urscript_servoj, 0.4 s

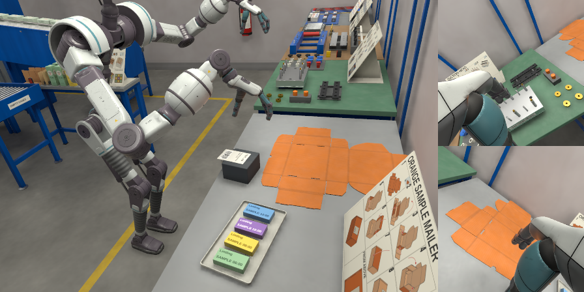R joints 67 28 -41 109 25 -96 43, 750 -97 993, 1 -4 -100, 100 2 1, 119, tips 21 -14 152, 30 130 154, 6 130 155. L joints 27 69 26 108 71 -89 8, 583 612 1171, 0 0 -100, -100 0 0, 119, tips 21 13 152, 30 -130 154, 6 -130 154. Torso joints 491. Base. Camera 1089 -1250 1565, -34 79 -51, 93 34 -10
servoj([1.1612, 0.4869, -0.7188, 1.9086, 0.4417, -1.6763, 0.7455]) # right
rq_move(0) # right
set_thumb([0.021, -0.014, 0.152]) # right
set_index([0.030, 0.130, 0.154]) # right
set_middle([0.006, 0.130, 0.155]) # right
servoj([0.4710, 1.1995, 0.4556, 1.8917, 1.2346, -1.5535, 0.1436]) # left
rq_move(0) # left
set_thumb([0.021, 0.013, 0.152]) # left
set_index([0.030, -0.130, 0.154]) # left
set_middle([0.006, -0.130, 0.154]) # left
set_torso([0.491])
set_base([0.000, 0.000, 0.0000])

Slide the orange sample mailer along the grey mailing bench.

servoj([1.0739, 0.5049, -0.6619, 1.8829, 0.3666, -1.6319, 0.6548]) # right
servoj([0.4716, 1.2007, 0.4550, 1.8916, 1.2348, -1.5541, 0.1440]) # left
